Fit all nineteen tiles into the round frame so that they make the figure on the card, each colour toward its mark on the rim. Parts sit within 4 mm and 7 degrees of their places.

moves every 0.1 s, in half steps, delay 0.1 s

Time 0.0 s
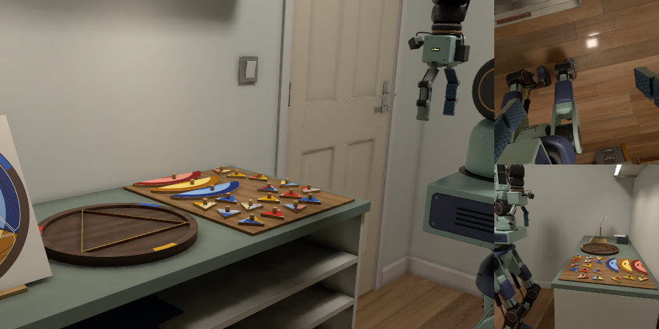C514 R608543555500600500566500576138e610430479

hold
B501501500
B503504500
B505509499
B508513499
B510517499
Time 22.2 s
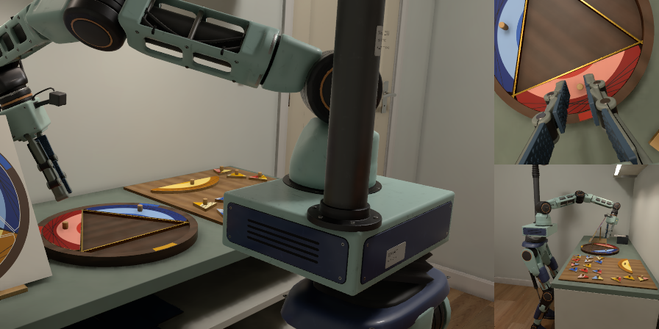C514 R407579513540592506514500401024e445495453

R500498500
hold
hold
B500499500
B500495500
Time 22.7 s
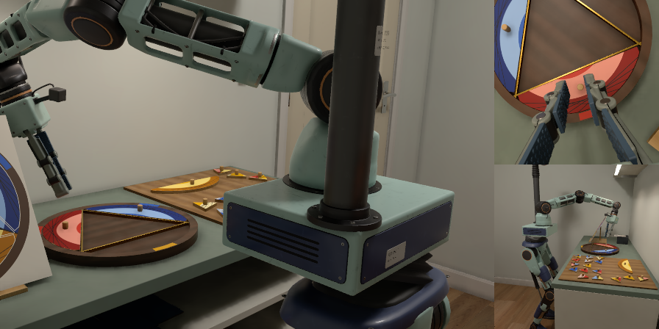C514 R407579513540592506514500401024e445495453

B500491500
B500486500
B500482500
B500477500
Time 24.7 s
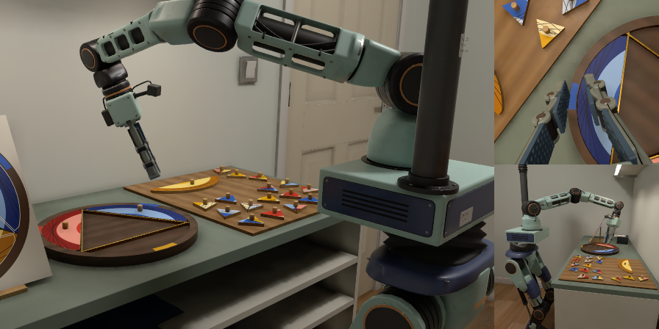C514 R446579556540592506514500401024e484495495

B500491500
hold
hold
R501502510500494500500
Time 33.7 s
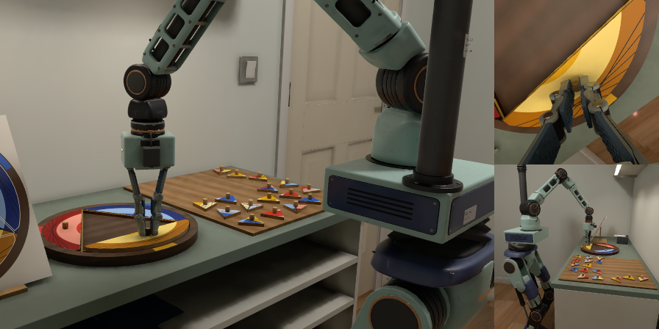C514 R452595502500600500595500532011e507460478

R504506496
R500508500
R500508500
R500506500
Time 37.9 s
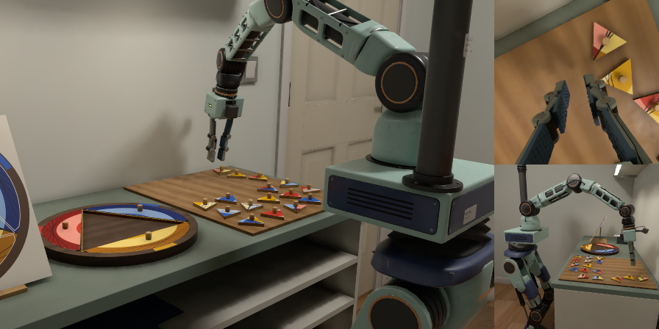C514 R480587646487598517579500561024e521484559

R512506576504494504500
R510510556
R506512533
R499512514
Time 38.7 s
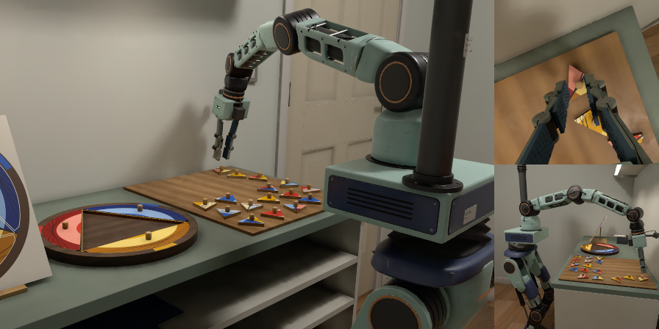C514 R482590659485597519578500563024e526498567

R500510500
R503522500
R503532500
R500532500
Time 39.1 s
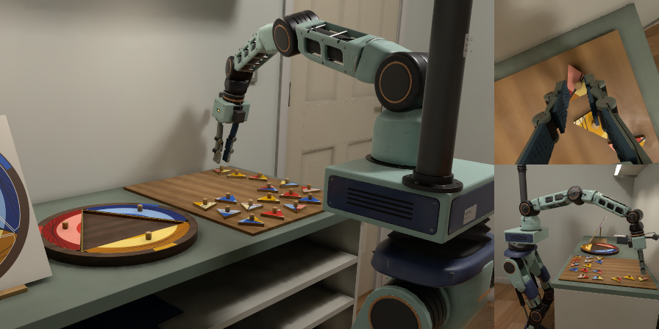C514 R483593659485597519578500563024e526499568

R499524501
R500516500
hold
R500502500
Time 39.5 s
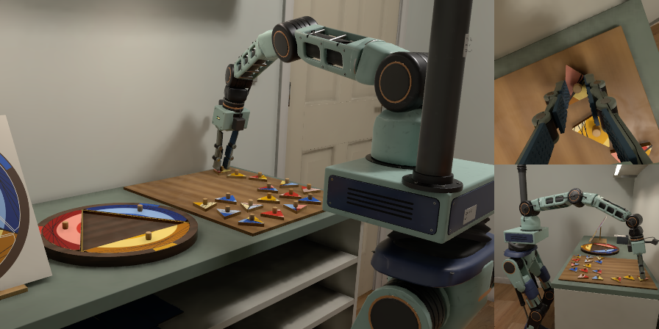C514 R483598659485597519578500563024e526502568

hold
R500500500500498500483
hold
hold
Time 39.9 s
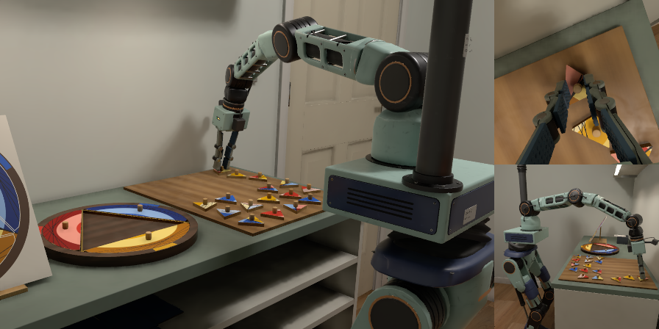C514 R482598658484597518577500564018e526502568

hold
hold
hold
R500500500500500500496
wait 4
R500486500
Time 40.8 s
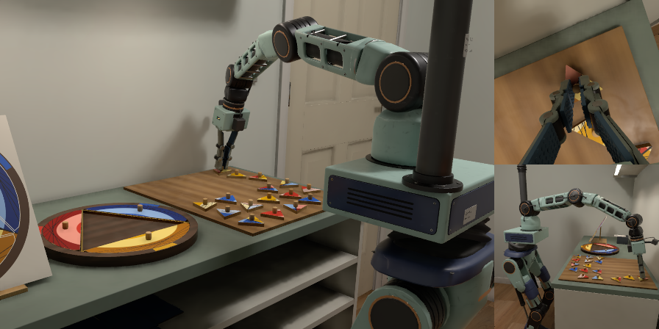C514 R483598658484597518577500564010e526502568

R499468496
R493452474
R484448450500502500500e476422456
R474458424
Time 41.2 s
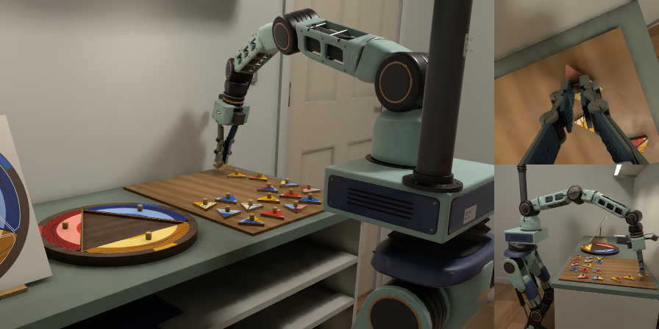C514 R482592656484597519577500564010e525495566

R469476404
R468490397499502499500
R468498394
R467502392499502499500
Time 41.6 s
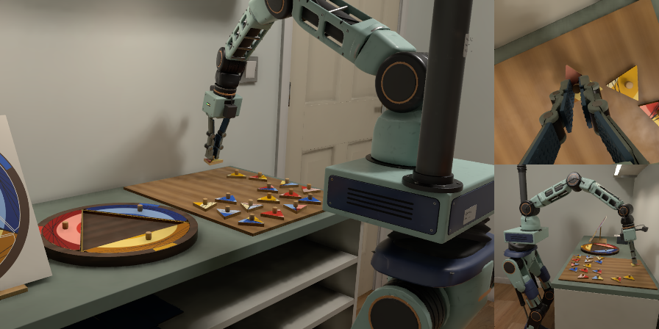C514 R475585637484597520578500563010e519477552

R465500394
R466500395
R466502395499502499500
R465502394
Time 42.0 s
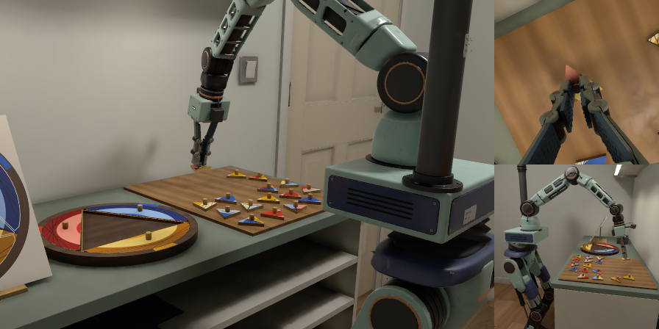C514 R467586610485597520579500562010e514465533

R466500395
R466500395497502500500
R465500394e482486427
R465500394499502499500e482488424
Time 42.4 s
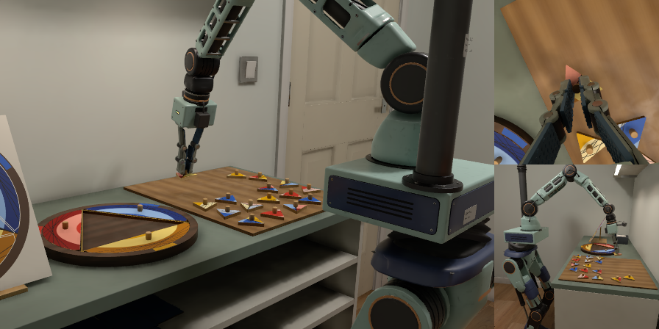C514 R460586590485597520580500561010e511461523

R465500394e486490429
R466500395e490492430
R468502394e492496429
R465502394500502500500
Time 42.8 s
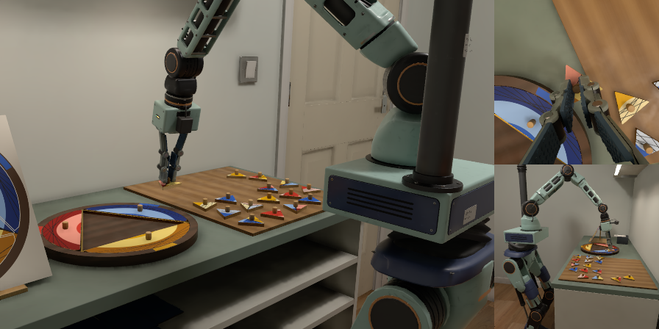C514 R452586567485597520580500560010e508458506

R465500394
R467500392497502500500
R468502394
R466502395
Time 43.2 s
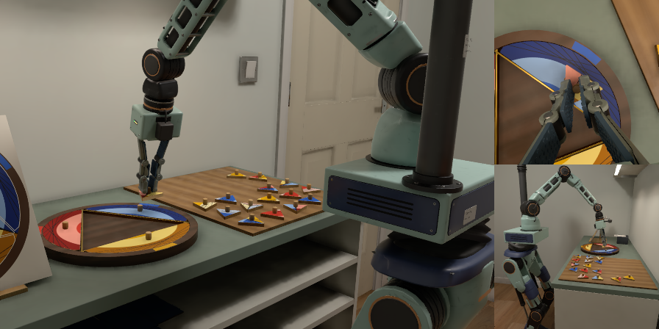C514 R443586540486597520581500558010e507459487

R465500394500502500500
R465498397
R466502395
R466504395
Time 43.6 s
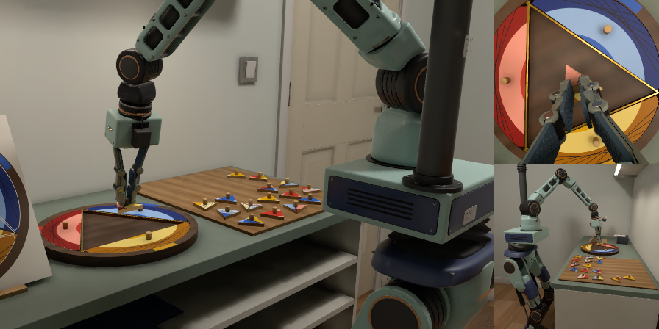C514 R436586520486597520582500558010e507461476

R468510399499502501500
R474520418e494534449
R480530437e490534460
R487528465e489524483
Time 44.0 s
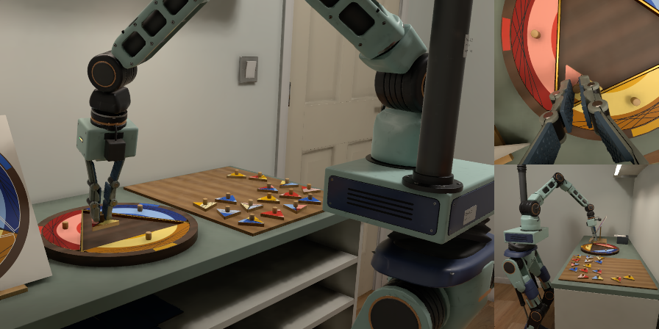C514 R429588499486597520582500557010e507467463

R496522487e490514495
R499512499e494506503
R501504501500500500500e497502503
hold
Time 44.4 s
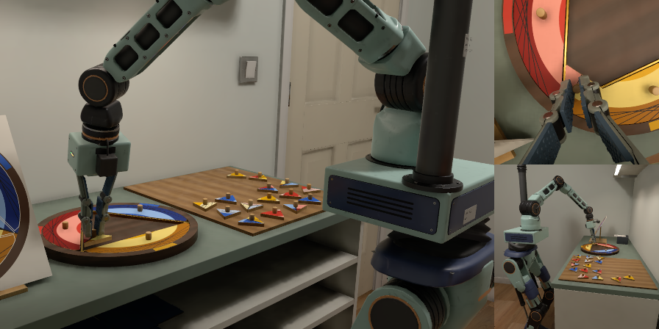C514 R428593494486597520582501557010e505471460

R500500500
hold
R497502503
R497502506501500499500
R498504504
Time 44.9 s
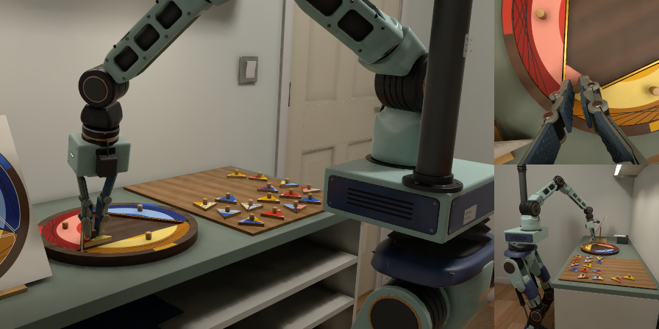C514 R428593494486597520582500557010e505471460

R499504501
R500508500
R500512500
R499510496
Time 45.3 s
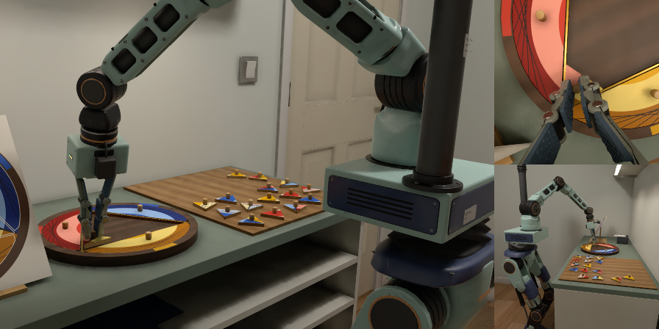C514 R427594495487597520582499557010e504472460

R499506493
R500504494
hold
R500502500
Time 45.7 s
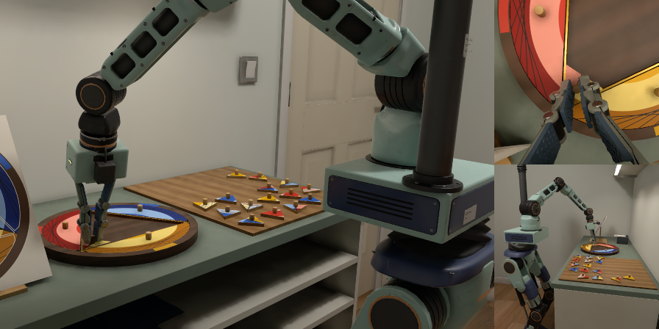C514 R427596494486597521582499557010e503473460

hold
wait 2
R500502500500500500513
hold
hold
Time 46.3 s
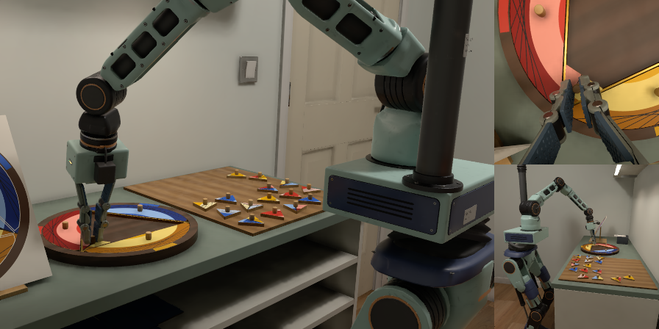C514 R427596494486597520582500557016e503474460

hold
R500498500
R501486501
R504474507
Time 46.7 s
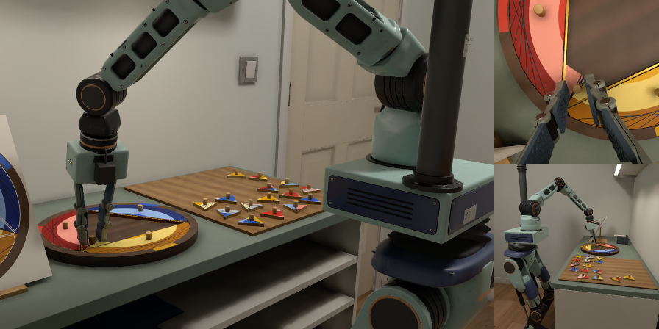C514 R427596494486597520582500557024e503474460

R516464529499498499500
R529462555497498497500
R540472577497498497500
R548488588497496497500
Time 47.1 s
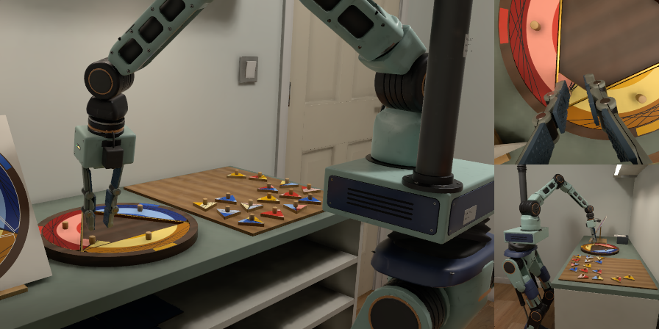C514 R432588502487597519582500558024e507465467

R552496596497494497500
R551498594497496497500
R551500594496496496500
R551500594496496496500
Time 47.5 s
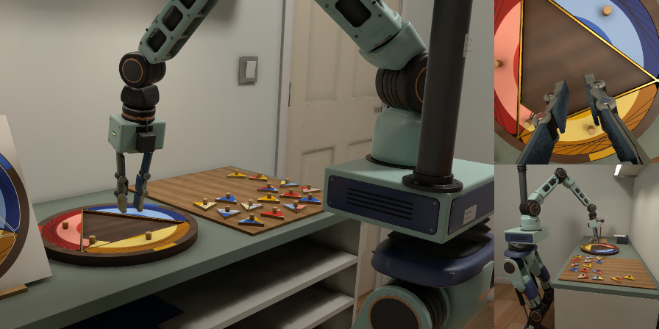C514 R442587521488598517580499560024e508459478

R552500596497496497500
R553500593497496497500
R554500594497496497500e510492567
R551500594496494498500e511494566
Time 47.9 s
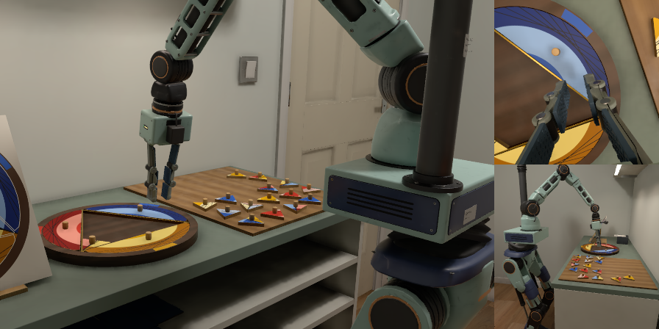C514 R455588544490599513577499563024e511455498

R551500594497494497500e513498567
R552500596497496497500e514500569
R553500593497496497500
R554500594497496497500
